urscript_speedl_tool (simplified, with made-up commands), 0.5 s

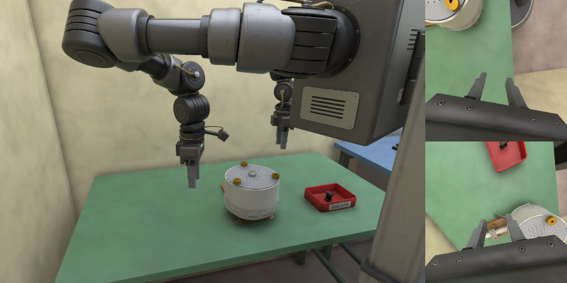R 269 363 950, 0 100 -1, 8 -1 -100, 42. L -55 363 661, 0 100 0, -13 0 -99, 42. Base. Camera 596, 0 35 94, 100 0 0

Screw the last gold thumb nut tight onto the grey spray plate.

halt
